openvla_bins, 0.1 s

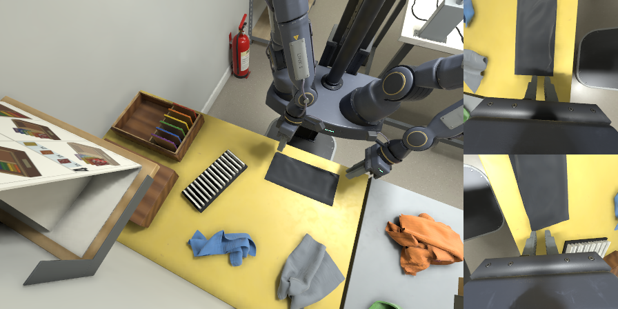R 187 -31 812, -14 69 71, -50 57 -65, 17. L 415 66 760, -47 50 73, 42 -60 68, 14. Base. Camera 801, -4 -42 -91

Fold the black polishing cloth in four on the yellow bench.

128 127 123 134 136 131 44 129 129 122 134 131 126 32 128 128 128
